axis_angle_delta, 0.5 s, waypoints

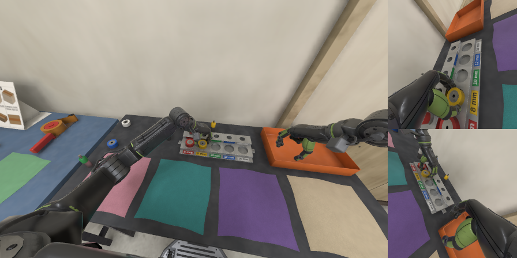R 441 -287 1018, 0 0 -100, 84 55 0, 52, tips 15 13 125, 24 80 126, 6 81 126, -10 40 66, -21 39 59. L 535 32 892, -1 -1 -100, -61 79 0, 42, tips 14 -19 125, 24 -75 126, 6 -75 126, -10 -43 56, -22 -42 51. Base. Head 9 43. Camera 105 11 1398, 72 11 -69, 15 -99 0

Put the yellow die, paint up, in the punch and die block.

right position: 0.0 0.0 0.0; thumb: 0.0 -0.1 0.0; index: 0.0 0.0 0.0; middle: 0.0 0.0 0.0; ring: 0.0 0.0 0.0; little: -0.1 0.0 0.0
left position: 0.0 0.0 0.1; gripper: 5.3; thumb: 0.1 0.6 0.0; index: 0.0 -0.5 -0.1; middle: 0.0 -0.5 0.0; ring: 0.1 0.2 0.4; little: 0.1 0.2 0.5
base: 0.0 0.0 0.0
